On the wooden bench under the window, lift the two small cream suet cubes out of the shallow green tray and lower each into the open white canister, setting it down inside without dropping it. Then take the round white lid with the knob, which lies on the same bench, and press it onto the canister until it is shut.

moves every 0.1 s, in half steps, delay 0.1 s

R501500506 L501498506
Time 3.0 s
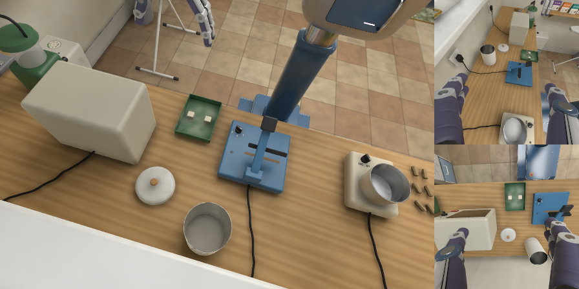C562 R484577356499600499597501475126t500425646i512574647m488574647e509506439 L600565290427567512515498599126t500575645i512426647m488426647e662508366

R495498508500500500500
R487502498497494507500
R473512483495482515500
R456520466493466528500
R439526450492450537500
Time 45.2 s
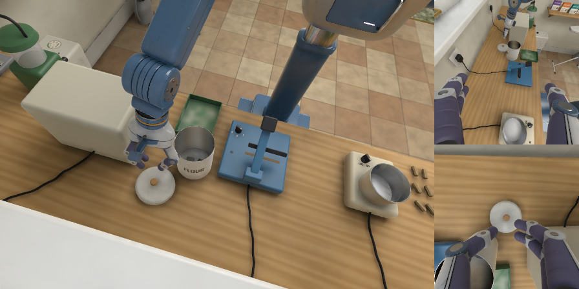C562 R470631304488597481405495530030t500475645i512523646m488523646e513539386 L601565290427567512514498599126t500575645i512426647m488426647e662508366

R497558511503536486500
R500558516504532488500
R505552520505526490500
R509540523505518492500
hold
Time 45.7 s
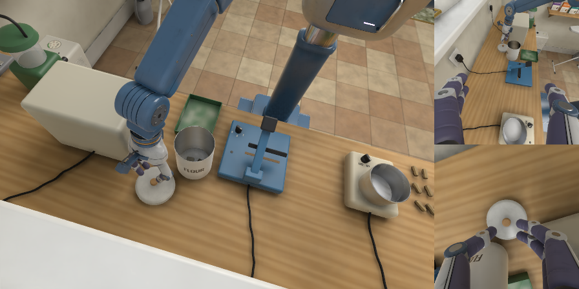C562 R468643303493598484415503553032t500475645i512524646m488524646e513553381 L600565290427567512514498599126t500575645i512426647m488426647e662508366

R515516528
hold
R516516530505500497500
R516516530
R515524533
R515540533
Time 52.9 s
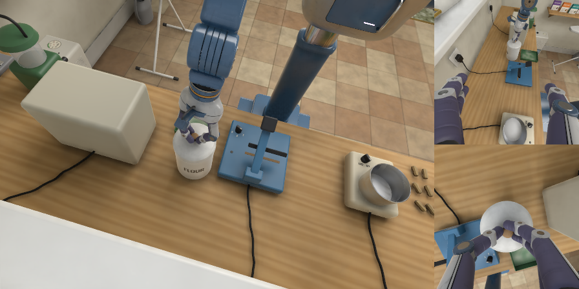C562 R495621320489599489412495547005t500486644i512502645m488515646e524517395 L601565290427567512514498599126t500575645i512426647m488426647e662508366

R500516507
R499514506
R500516507t500509496i500503501m500485494
R500520507500500500500t500510495i500502501m500484493
R500520507t500512495i500500501m500482493
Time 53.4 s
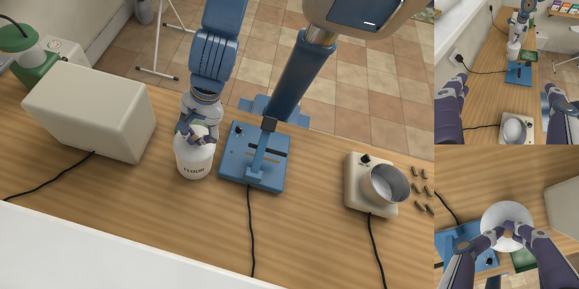C562 R496624320488599489412495547005t500487644i512502645m488516646e524518394 L601564290427567512515498599126t500575645i512426647m488426647e662508366

Rt500512495i500493497m500486496
hold
hold
R500512507t500509497i500496498m500489497
R498504508t500503499i500499500m500496499
R498500508t500499500i500502500m500501500
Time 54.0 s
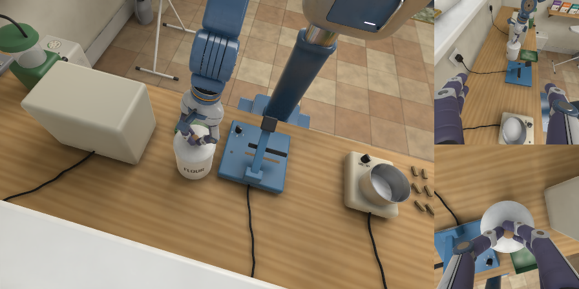C562 R496624320488599489412495547004t500487644i512501644m488517646e524518394 L601565290427567512514498599126t500575645i512426647m488426647e662508366

R500494507t500497500i500504500m500503500
R500492507t500495500i500506500m500505500
R500490507t500481501i500524502m500517500
R500486507t500484501i500527502m500517500
R499480506t500488501i500531501m500510500
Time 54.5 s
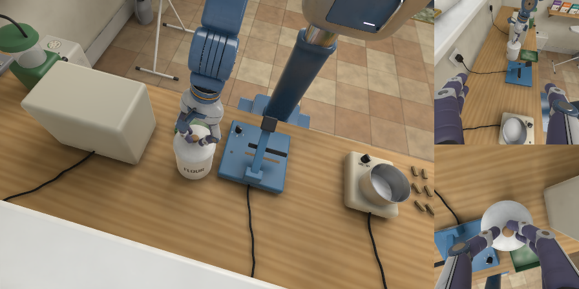C562 R496622320489599489412495547034t500473645i512518646m488530647e524517395 L601565290427567512514498599126t500575645i512426647m488426647e662508366

R499464506i500514501m500501500
R501452509498500501500i500504501
R510452527491500505500
R519460550485502509500
R529468571477502512500m500499500
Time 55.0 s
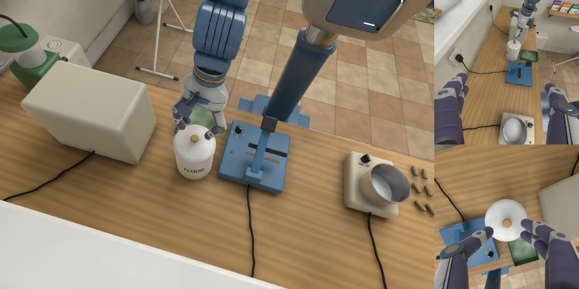C562 R498612324485598483412495547045t500469645i512531647m488531647e525509405 L600565290427567513515497599126t500575645i512426647m488426647e662508366

R534478587473502514500
R531488582477500512500
R524494563482500509500
R512498535
hold
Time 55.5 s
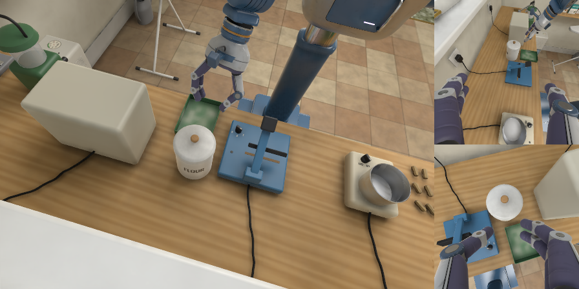C562 R505609339477591465413496548045t500469645i512531647m488531647e524500425 L601565290427567512515498599126t500575645i512426647m488426647e662508366

hold
R498502508
hold
hold
hold
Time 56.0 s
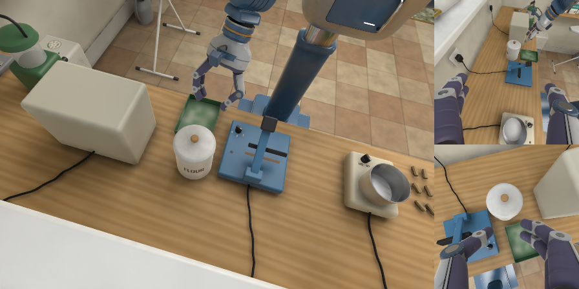C562 R505609339477591466413496548045t500469645i512531647m488531647e524500425 L601565290427567512515498599126t500575645i512426647m488426647e662508366

hold
hold
hold
hold
hold
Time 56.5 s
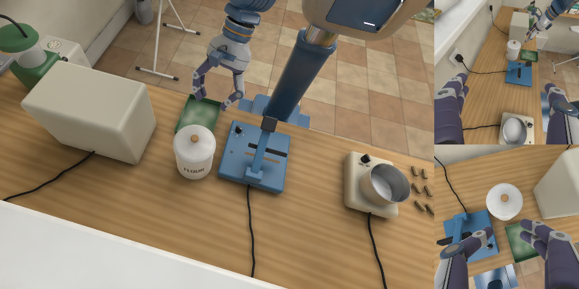C562 R505609339477591466413496548045t500469645i512531647m488531647e524500424 L601565290427567512514498599126t500575645i512426647m488426647e662508366

hold
hold
hold
hold
hold
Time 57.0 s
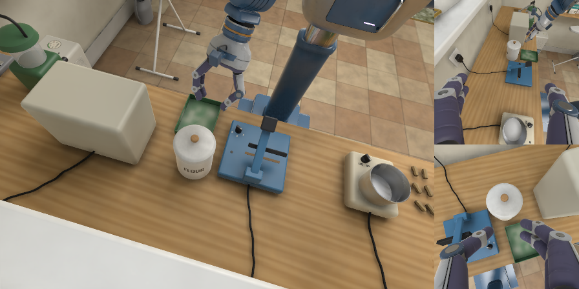C562 R505609339477591466413496548045t500469645i512531647m488531647e524500424 L601565290427567512514498599126t500575645i512426647m488426647e662508366

done
